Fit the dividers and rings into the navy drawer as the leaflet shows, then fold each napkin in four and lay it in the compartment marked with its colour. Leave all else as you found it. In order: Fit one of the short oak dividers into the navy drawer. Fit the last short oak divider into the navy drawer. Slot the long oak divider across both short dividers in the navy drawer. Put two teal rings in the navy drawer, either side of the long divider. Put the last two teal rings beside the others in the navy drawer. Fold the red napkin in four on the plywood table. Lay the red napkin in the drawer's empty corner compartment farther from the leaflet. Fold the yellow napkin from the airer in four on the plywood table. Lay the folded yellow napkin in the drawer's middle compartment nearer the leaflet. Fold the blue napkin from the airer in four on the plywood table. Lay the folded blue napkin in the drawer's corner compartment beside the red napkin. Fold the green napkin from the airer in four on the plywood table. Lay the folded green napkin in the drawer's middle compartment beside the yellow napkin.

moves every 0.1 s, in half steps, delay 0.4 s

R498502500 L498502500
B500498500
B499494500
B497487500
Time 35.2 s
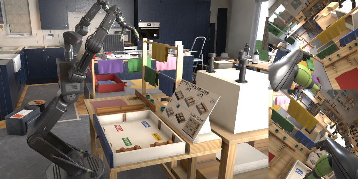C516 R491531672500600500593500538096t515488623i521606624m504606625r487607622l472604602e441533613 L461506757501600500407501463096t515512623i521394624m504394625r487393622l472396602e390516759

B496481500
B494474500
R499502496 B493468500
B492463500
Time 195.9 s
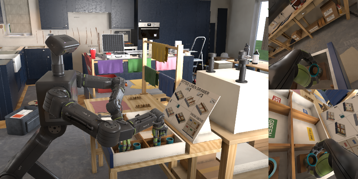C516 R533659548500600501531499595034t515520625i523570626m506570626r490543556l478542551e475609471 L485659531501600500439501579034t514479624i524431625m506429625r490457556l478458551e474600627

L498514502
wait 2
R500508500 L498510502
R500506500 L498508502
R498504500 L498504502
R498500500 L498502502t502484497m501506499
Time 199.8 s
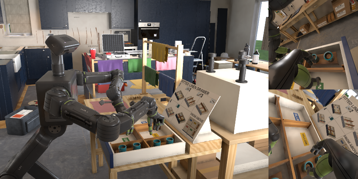C516 R526645553500600501553499585045t515517624i524577626m506577626r490540566l479539559e475602468 L488645555500600499424500565045t515483625i524423626m507423626r490460566l479461560e470590648

R475498520500526500500 L508498586500478500500
R475498520500526500500 L508500586500478500500e454490561
R475500520500526500500 L508500586500478502500
R475500520500524500500 L508498586502478502500
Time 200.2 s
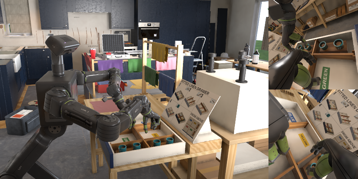C516 R522645557500600500568500573045t515517624i524577626m506577626r490540566l479539559e475602469 L490645573500600500415501553045t515483625i524423626m507423626r490460566l479461560e462590664

R474500518500524500500 L506500586502478500500
R474500518498526500500 L508500586500478500500
R475500520498526500500 L508500586500478500500
R475498520500524500500e516494530 L508500584500480500500e443492542
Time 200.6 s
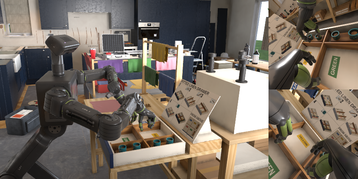C516 R516644561500600501582499557045t515517624i524577626m506577626r490540566l479539559e477602472 L492644594500600500407500536045t515483625i524423626m507423626r490460566l479461560e451589677

R476500518500524500500e514498530 L508500582502480500500
R476498516500524500500e515498532 L509498579502480500500
R478500515500522500500e513502533 L508498572500482500500
R482500513500518500500 L505500562500484500500
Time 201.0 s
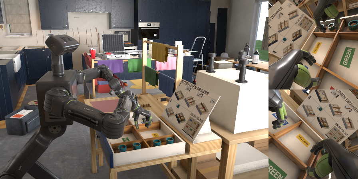C516 R511644565500600500590500543045t515517624i524577626m506577626r490540566l479539559e480603478 L494644610500600499403500523045t515483625i524423626m507423626r490460566l479461560e438589687

R485500510500514500500 L505500550500486500500
R487502508500512500500 L503502538500490500500
R489502506498510500500 L502500530502492500500
R491502505498508500500 L502500526502494500500
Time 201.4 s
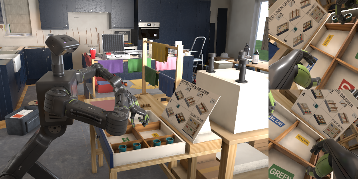C516 R507643569501600500596499527045t515517624i524577626m506577626r490540566l479539559e483603484 L496643628500600500400500508045t515483625i524423626m507423626r490460566l479461560e428588692

R494500503500506500500 L501500520500494500500
hold
hold
R498502500
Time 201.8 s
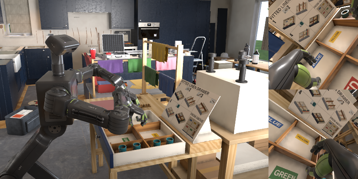C516 R505643570500600500598500520045t515517624i524577626m506577626r490540566l479539559e484604488 L497643633500600500400500503045t515483625i524423626m507423626r490460566l479461560e423588694

hold
hold
R500502498
R499502496 L499502496
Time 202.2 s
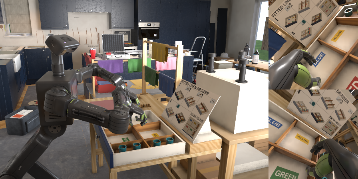C516 R505643570500600500598500519045t515517624i524577626m506577626r490540566l479539559e484604489 L497643635500600500400500501045t515483625i524423626m507423626r490460566l479461560e423588694

hold
hold
hold
B500502501
B499508503
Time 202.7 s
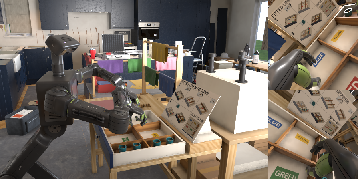C516 R505643570500600500598500519045t515517624i524577626m506577626r490540566l479539559e484604489 L497643634500600500400500501045t515483625i524423626m507423626r490460566l479461560e423588694

R498502500 B499516506
B498524509
B497532512
B496540515
B496547517
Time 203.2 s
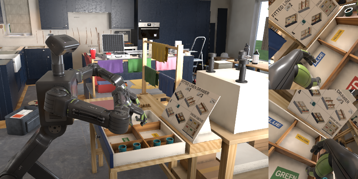C516 R504643572500600500598500520045t515517624i524577626m506577626r490540566l479539559e484604493 L496643636500600500400500501045t515483625i524423626m507423626r490460566l479461560e421588698

B495552520
B495556522
B494559523
B494561523
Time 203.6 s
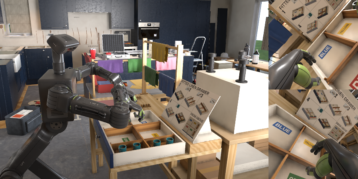C516 R501643591500600500597500523045t515517624i524577626m506577626r490540566l479539559e483604512 L490643655500600500400500497045t515483625i524423626m507423626r490460566l479461560e412588715

B494563523
B493564524
B493562524
B494559523
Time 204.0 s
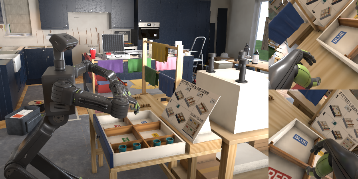C516 R493644622500600500595500530045t515517624i524577626m506577626r490540566l479539559e481604543 L478644686500600500400500490045t515483625i524423626m507423626r490460566l479461560e396588740

B495556521
B495551519
B496545517
B497538515
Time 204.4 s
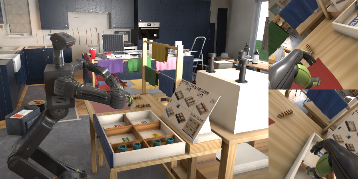C516 R482643656500600500593500536045t515517624i524577626m506577626r490540566l479539559e476604576 L463643717500600500401500483045t515483625i524423626m507423626r490460566l479461560e377588766

B497531512
B498524509
B499516506
B500507503
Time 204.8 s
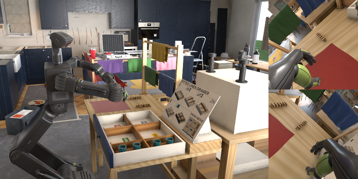C516 R472643681500600500591500542045t515517624i524577626m506577626r490540566l479539559e471604599 L449643742500600499402500478045t515483625i524423626m507423626r490460566l479461560e362588784

hold
hold
hold
hold
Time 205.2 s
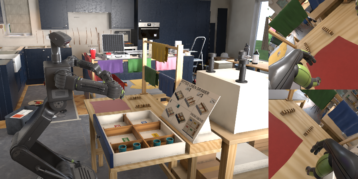C516 R467643692501600500590500544045t515517624i524577626m506577626r490540566l479539559e469604608 L443644752500600499403500475045t515483625i524423626m507423626r490460566l479461560e356588791

hold
hold
hold
R495510505500502500500t500497500i500504499m500503499 L497510505t500503500i500497500m500496500
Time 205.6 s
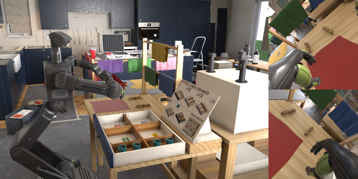C516 R468643692500600500590500544045t515517624i524577626m506577626r490540566l479539559e469604608 L443643752500600500403500476045t515483625i524423626m507423626r490460566l479461560e356588791

R490520514500504500500 L492520511500498500500
R485528520500504500500t500497500 L489528520
R481534525500506500500i500501500m500501500 L487534524500496500500
R480542529500508500500 L486540528
R477546536500508500500 L484546531500496500500
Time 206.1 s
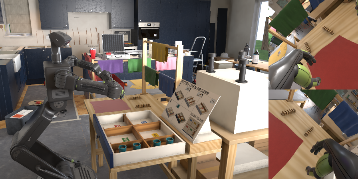C516 R467645693500600500590500543048t515516624i524579625m506579625r490540566l479539559e468605610 L443645753500600500403500475048t515485625i524421626m507421626r490460566l479461560e355589791

R475548538500508500500 L485548535500494500500
R475550536500510500500 L485550535502494500500
R478550531502508500500e484526541 L484550531502496498500
R482552527502506500500e484522533 L487552524500496498500
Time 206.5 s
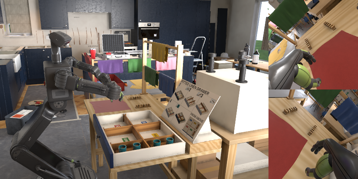C516 R463652699500600500592500538052t515514624i524581625m506580625r490540566l479539559e467611618 L440652758500600500404500473051t515486625i524420626m507420626r490460566l479461560e350592791

R490550514 L492550513
R497544505500502500500 L497544505
R500534498 L498532498
R498520498 L500520498
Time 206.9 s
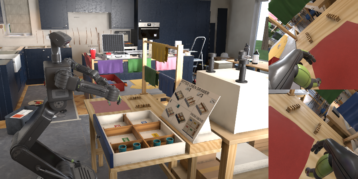C516 R458663707500600500594500533052t515514624i524581625m506580625r490540566l479539559e463617627 L437663766500600500405500470051t515486625i524420626m507420626r490460566l479461560e347594791

R500510498 L500510498
R500504498
hold
hold
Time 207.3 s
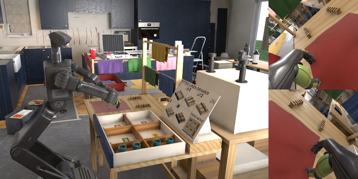C516 R458671708500600500595501531052t515514624i524581625m506580625r490540566l479539559e461620628 L437671767500600500405500469051t515486625i524420626m507420626r490460566l479461560e348596791

R498504498 L500504498
R498506498 L500506498
R500508498 L500508498
R500508498 L498508498
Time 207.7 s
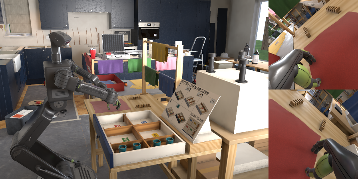C516 R458672708500600500595500531052t515514624i524581625m506580625r490540566l479539559e461620628 L437672767500600500405500469051t515486625i524420626m507420626r490460566l479461560e348597791

R500508498 L498506498
R500506500 L498508498500500502500
R500506500
Rm500500501
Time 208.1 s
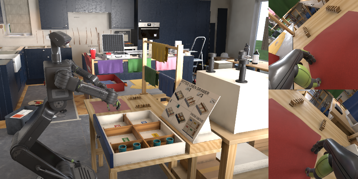C516 R457673708500600500595500531052t515514624i524581625m506580625r490540566l479539559e461621628 L437673767501600500405501469051t515486625i524420626m507420625r490460566l479461560e348597791

Lt501501500
Rm500501501 Li499499500
hold
R498506498500500500500
Rt501505500i500495500m500496500 Lt500495500i500505500m500505500
R498506498500500498500m500495500 L498506498500500500500
R500506498502500498500i500495500 L498506498502500498500t500495500i500505500
R500506498502500498500t500505500i500495500m500495500 Lt500495500i500505500m500505500
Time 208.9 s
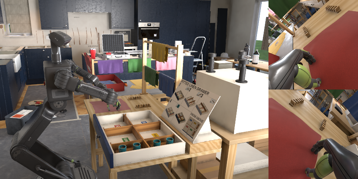C516 R458673708500600500595500531052t515513624i524580625m506580625r490540566l479539559e461621628 L437673767501600500405501469051t515486625i523420625m506420625r490460566l479461560e348597791

Rm500495500 L498506500i500505500m500505500
Rt500505500i500496500m500495500 Lt500495500i500505500m500505500
Ri500496500m500495500 Lt500495500i500506500m500505500
Rt501505500i500496500m500495500 L500506500t500494500i500506500m500505500
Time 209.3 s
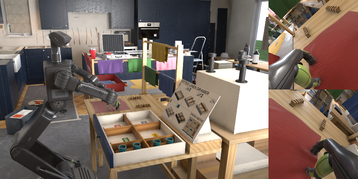C516 R457673708501600501595499532045t515515624i524575625m506575625r490540566l479539559e461621628 L437673767502600501405502469044t515484625i523425626m506425625r490460566l479461560e348597791

Rt501505500i500496500m500495500 Li500506500m500505500
Rt501505500i500496500m500495500 Lt501493499i500506499m500505500
Rt500505500i500496500m500495500 Lt501493499i500506499m500505500
Rt500506500i500496500m500495500 Lt501493500i500505500m500505500
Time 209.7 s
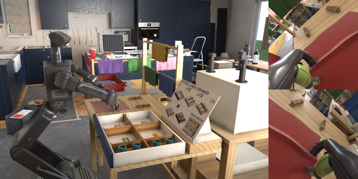C516 R457673708501600501595499532035t514518624i524569625m506568625r490540566l479539559e461621628 L436673767501600501405501469034t514482625i523433626m506432625r490460566l479461560e348597791

Rt500506500i500496500m500495500 Lm500505500
Rt500506500i500495500m500495500 Lt500494500i500504500m500505500
Rt500506500i500495500m500495500 Lt500492499i500505500m500505500
Rt500507500i500495500m500495500 Lt500492499i500505500m500505500
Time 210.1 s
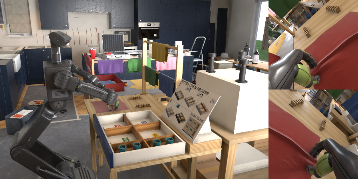C516 R457673708501600501595499532027t515521625i524565625m506563625r490540566l479539559e461621628 L436673767501600501405501469023t515477624i524439625m506438625r490460566l479461560e348597791

Rt501507500i500495500m500495500 Lt500493500i500505500m500505500
Rt501507500i500495500m500495500 Lt500495500i500506500m500505500
Rt501507500i500495500m500495500 Lt500494500i500506500m500505500
Rt500507500i500495500m500495500 Lt500492500i500507499m500506500
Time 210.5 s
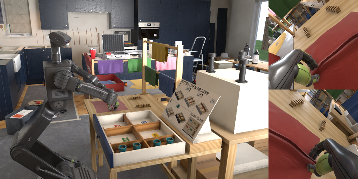C516 R457673708501600501595498532016t514526625i524559625m506556625r490540566l479539559e461621628 L436673767501600501405502469013t515472625i524444626m506444625r490460566l479461560e348597791

Rt500508499i500495499m500494499 Lt500491499
Rt500503499i500494499m500498499 Lt501489497i498505498m499505497
Rt501517495i498493498m499492496r500500499l500500499 Lt503474491i496510496m498512494r500499498l500500498
Rt503529488i496488495m498487492r500500497l500500497 Lt504462484i494515493m497518490r500500497
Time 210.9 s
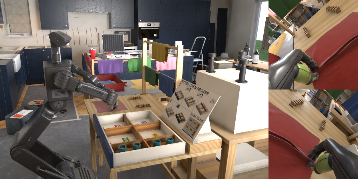C516 R457673708501600501595498532005t515532625i524553626m506552626r490540566l479539559e461621628 L437672767502600501405502469005t515469625i524449626m507449626r490460566l479461560e348597791

Rt505538482i494485492m498482489 Lt505459481i494516492m498519489r500500497l501500497
Rr500500497l501500497 Lr500500497
Rr500500497l501501498 Li494514493r500500497l501499497
Ri493486493l501501498 Lr500500497
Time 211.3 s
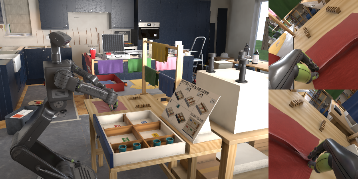C516 R457673708502600501595498532000t515536625i524550626m507550626r490540565l479539558e461621628 L437672767502600501405502469000t514467626i523455624m505452626r490460564l479461558e348597791

Rr500500497l500500498 Lr500500497l500500498
R501508496l500500498 L498510500r500500497l500500498
R501504496i496483492r500501497l500500498 L498506500l500500498
R501498496l500501498 L498500500r499499498l500499498
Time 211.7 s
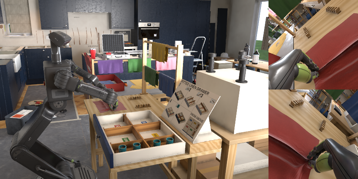C516 R457673708502600501595498532000t514537624i525549625m506549625r490540561l479540555e461621628 L437672767502600501405502469000t515467626i524454624m507452626r490460561l479460555e348597791

R501488496r500501498 L498490500
R501480496i495484492r500501498l500501499 L498482500l500499499
R501474496l500501499 L500474500r500499499l500499499
R501474496r499501499e508480503 L500474500
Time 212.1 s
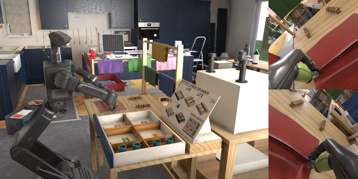C516 R457672708502600501595498532000t514537624i524550625m506549625r490541558l479540552e461621628 L437672767502600500405502469000t515467626i524454624m507452626r490460558l479460552e348597791

R500474498i494485493r499502499 L500472500r500498499
R500474498 L498472500
R500474498 L498472500e494484501
R499474496 L500474500500500500500
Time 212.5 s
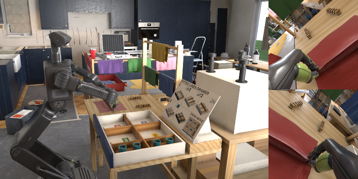C516 R457668708502600501595498531000t514537624i525549625m506549625r490542556l478541551e462619628 L437668767502600501405502469000t515467625i524454624m507452626r490459557l478459551e346596791

R500474498 L500474500
R500476498 L498474500
R500478498 L498476500
R500484498 L498484500
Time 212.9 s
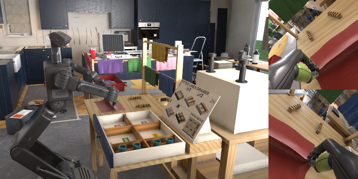C516 R457662708502600501595498531000t515537624i525549625m506549625r490543556l478542551e463616629 L437662767502600501405502469000t515467625i524454624m507452626r490457556l478459551e345593791

R500492498 L500492500
hold
hold
hold
